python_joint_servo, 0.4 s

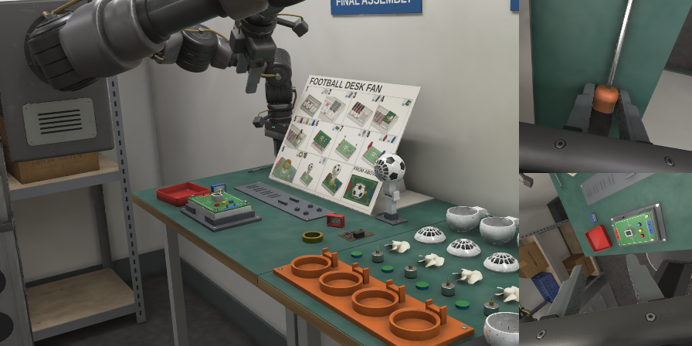R joints 110 42 -87 128 -54 21 10, 421 -92 321, 0 60 -80, 0 -80 -60, 50. L joints 85 15 -124 30 -66 27 120, 676 352 15, 0 0 -100, -14 99 0, 27. Torso joints 725. Base. Camera -32 -1339 469, 34 91 -25, 93 -37 -6
right.servo_j([1.928, 0.740, -1.523, 2.227, -0.948, 0.359, 0.172])
right.gripper.move(0.050)
left.servo_j([1.486, 0.264, -2.164, 0.525, -1.156, 0.474, 2.095])
left.gripper.move(0.027)
torso.move(0.725)
base.move(0.000, 0.000, 0.000)

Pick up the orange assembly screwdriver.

right.servo_j([1.928, 0.739, -1.523, 2.228, -0.948, 0.358, 0.173])
left.servo_j([1.498, 0.280, -2.146, 0.556, -1.164, 0.454, 2.100])
left.gripper.move(0.016)
